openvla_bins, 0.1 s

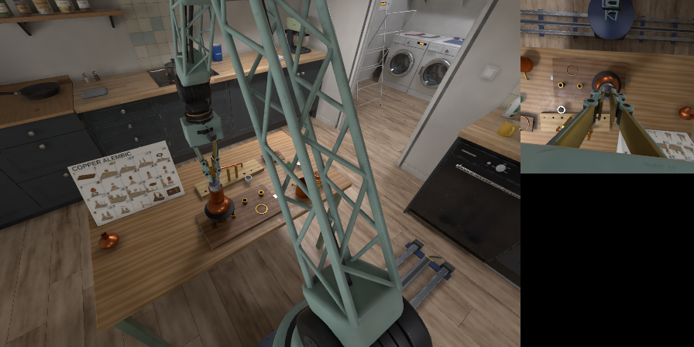R -188 5 865, 4 79 62, -89 32 -34, 13. Base. Camera 898, 0 -73 -68

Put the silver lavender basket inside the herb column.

128 133 133 128 128 128 12 128 128 128
